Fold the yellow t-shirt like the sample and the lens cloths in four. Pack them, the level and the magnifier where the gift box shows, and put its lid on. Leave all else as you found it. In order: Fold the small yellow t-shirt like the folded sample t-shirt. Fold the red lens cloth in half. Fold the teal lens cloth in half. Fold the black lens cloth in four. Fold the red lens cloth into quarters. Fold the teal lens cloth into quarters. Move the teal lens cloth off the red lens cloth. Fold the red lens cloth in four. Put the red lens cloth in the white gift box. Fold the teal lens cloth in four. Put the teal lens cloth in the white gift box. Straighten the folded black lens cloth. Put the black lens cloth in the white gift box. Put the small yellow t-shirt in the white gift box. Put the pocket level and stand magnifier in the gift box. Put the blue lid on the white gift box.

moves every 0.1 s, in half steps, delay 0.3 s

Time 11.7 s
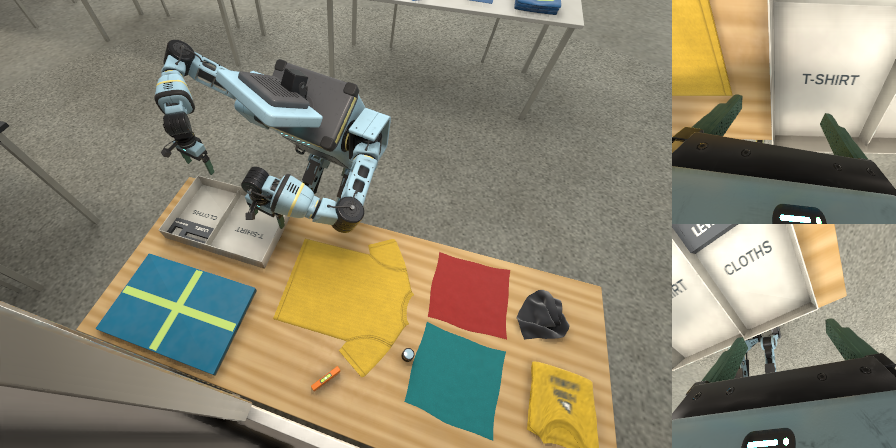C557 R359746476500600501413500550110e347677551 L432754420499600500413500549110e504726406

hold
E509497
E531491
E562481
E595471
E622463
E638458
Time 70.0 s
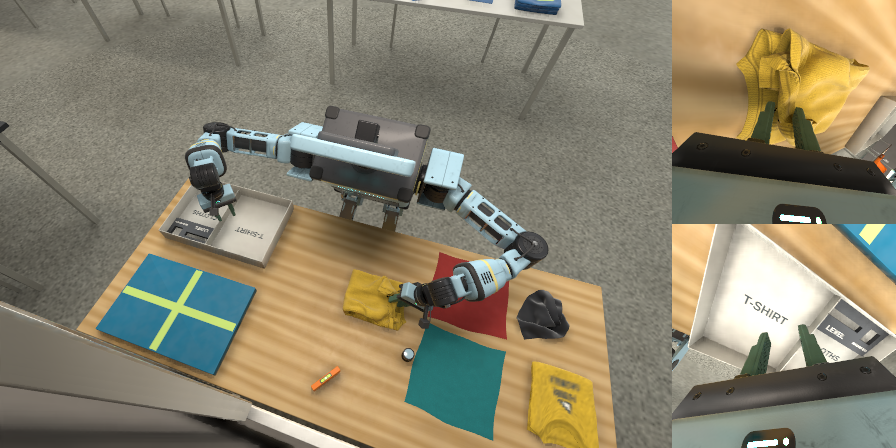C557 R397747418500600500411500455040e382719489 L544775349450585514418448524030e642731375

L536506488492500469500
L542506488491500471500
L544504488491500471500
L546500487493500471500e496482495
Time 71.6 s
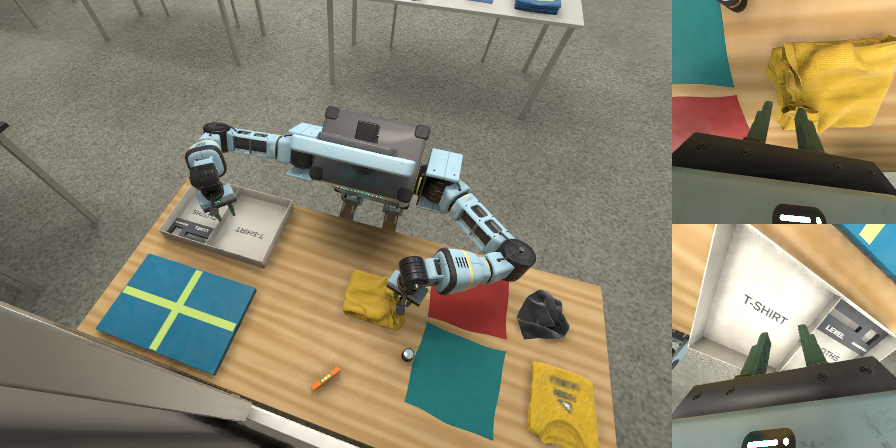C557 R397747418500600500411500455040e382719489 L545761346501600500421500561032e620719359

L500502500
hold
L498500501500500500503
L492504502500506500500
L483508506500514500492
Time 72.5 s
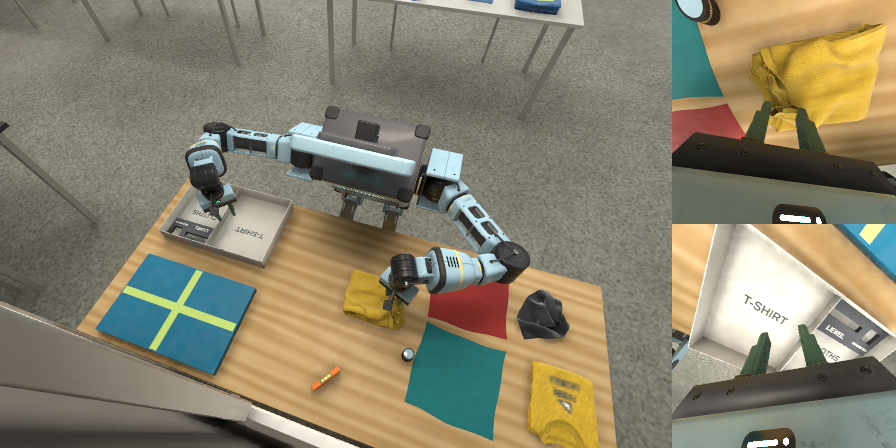C557 R397747418500600500411500455040e382719489 L540762348500600500429500570028e615719357

L462518512500530500500
L464522512500528500500
L478530511500516500500
L494538513
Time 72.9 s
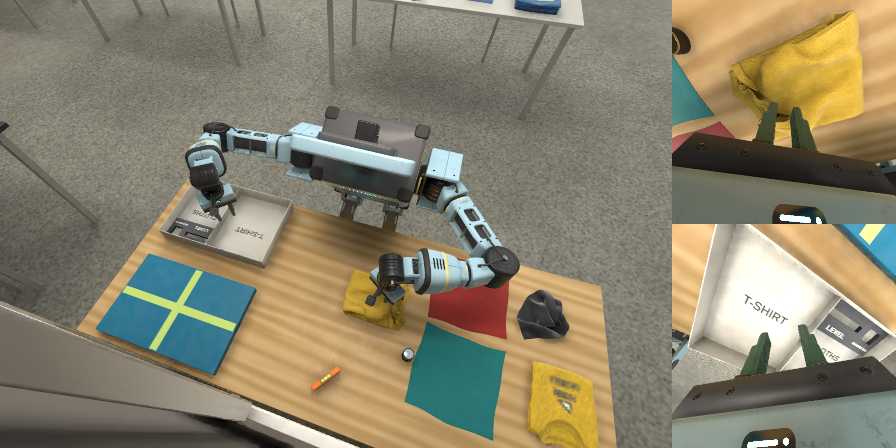C557 R397747418500600500411500455040e382719489 L533765350500600500443500582020e609720355

L506536513
L515528514
L526516517e526502508
L535506518e535496512
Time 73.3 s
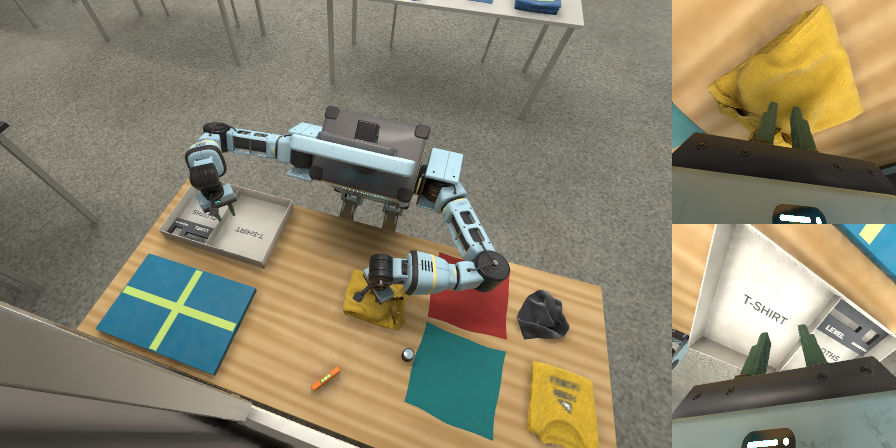C557 R397747418500600500411500455040e382719489 L528772353501600500455500589020e605724354

L540502519
L542504518
L542502518
L542502518
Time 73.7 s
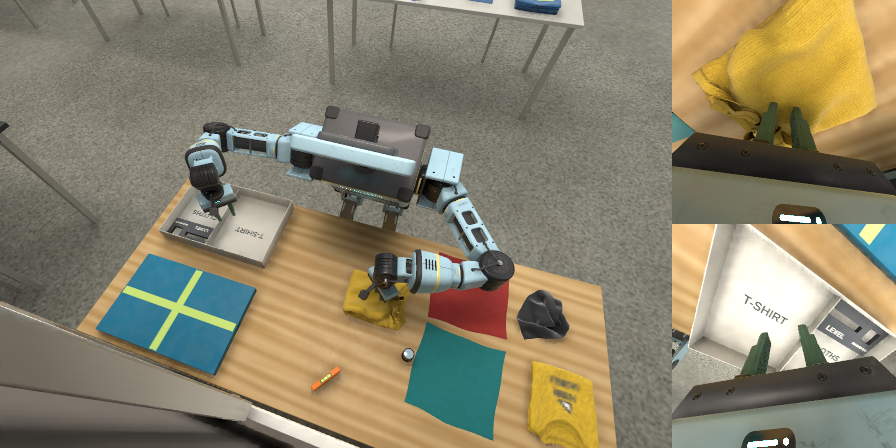C557 R397747418500600500411500455040e383719489 L533776356500600500454500589020e610725355

L542504518
L542504518
L542504518
L542504518
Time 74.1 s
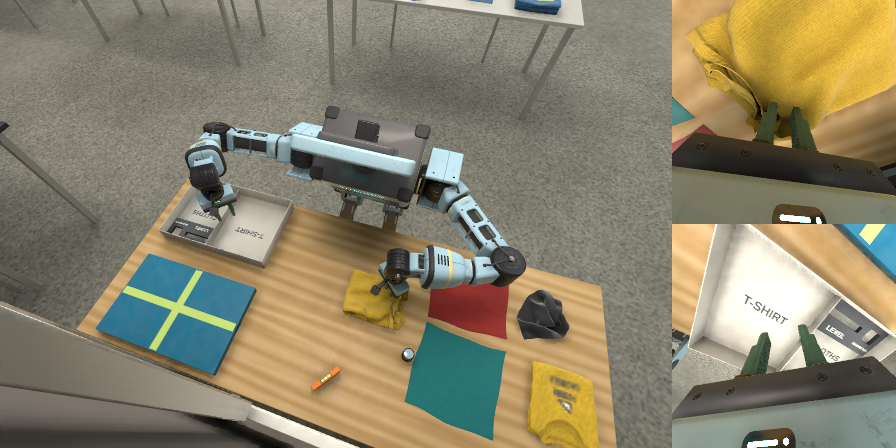C557 R397747418500600500411500455040e383719489 L544777360500600500454500589020e622726360

L541506516
L541506516
L541506516
L540504514
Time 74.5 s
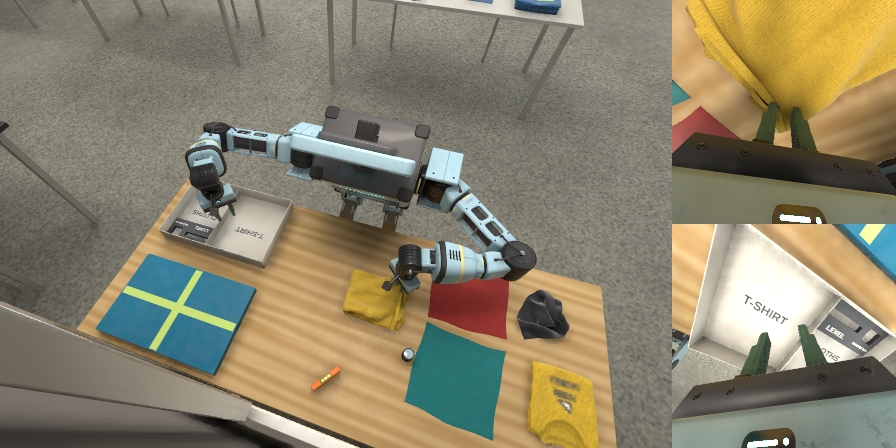C557 R397747418500600500411500455040e383719489 L552777364500600500454500589020e629726364

L539494510
L537482505500502500505
L527474493500508500500
L516472484500514500500
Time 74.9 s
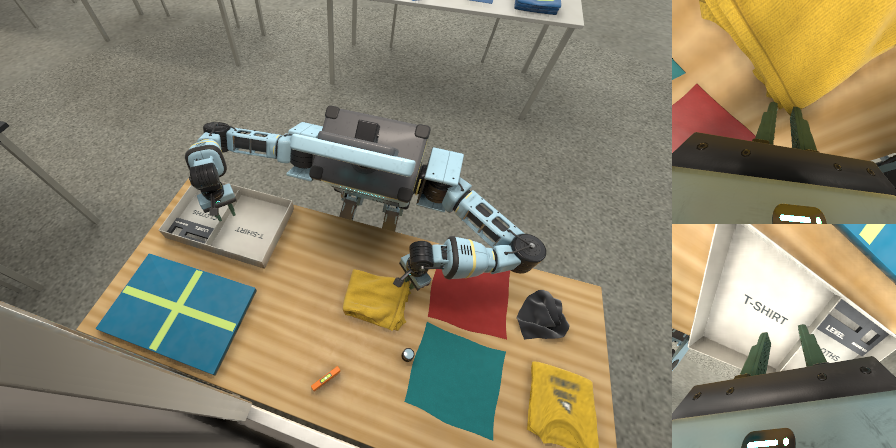C557 R397747418500600500411500455040e383719489 L561779367500600500454500589020e638727371

L505470475500520500500
L501468470500524500503e494482496
L498468469501524497500
L496468470499524498500
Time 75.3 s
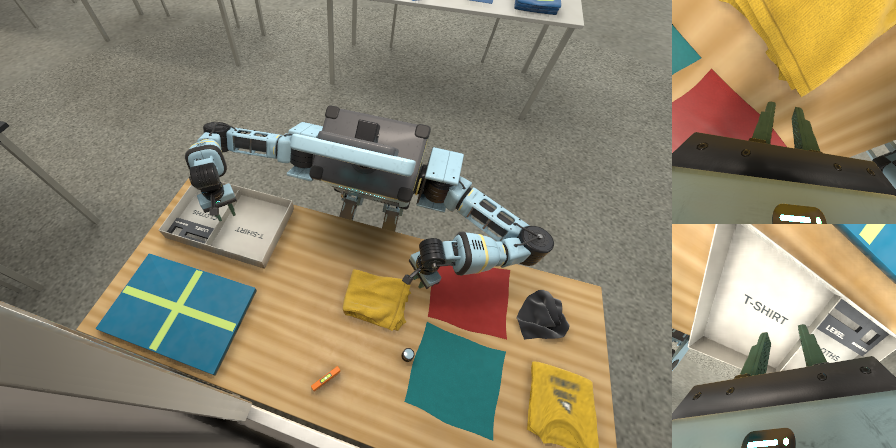C557 R397747418500600500411500455040e383719489 L567774366500600500460500591025e643725376

L489480466500524500500
L484492463500522500504
L479498461500520500500
L477498461500520500500
